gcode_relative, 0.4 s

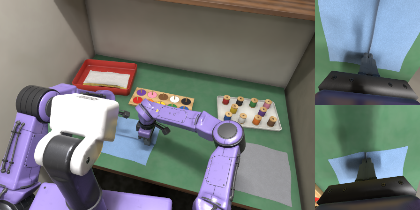R 507 -44 813, 0 0 -100, -98 18 0, 2. L 541 138 813, 1 0 -100, -98 17 -1, 2. Base. Camera -129 -151 1699, 70 7 -71, 12 -99 2

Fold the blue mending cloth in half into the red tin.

T1 G91 G1 X0.4 Y-0.1 Z18.8 A0.0 B0.0 C0.0 S0.0
T2 G91 G1 X0.5 Y0.0 Z19.2 A0.0 B0.0 C0.0 S0.0
